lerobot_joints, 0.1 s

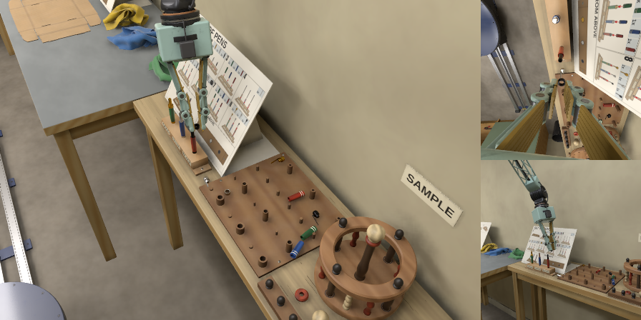R joints 0 38 103 -27 47 125, 766 -111 171, -8 -33 -94, 97 -25 1, 15. Torso joints 144. Camera 453 -895 869, 35 61 -71, 87 -49 0
{"j1.pos": -0.1, "j2.pos": 37.9, "j3.pos": 103.5, "j4.pos": -27.0, "j5.pos": 46.8, "j6.pos": 124.6, "grip.pos": 8, "t1.pos": 143.7}

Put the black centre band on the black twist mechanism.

{"j1.pos": -2.2, "j2.pos": 39.6, "j3.pos": 102.2, "j4.pos": -25.0, "j5.pos": 48.8, "j6.pos": 130.1, "grip.pos": 0, "t1.pos": 143.7}
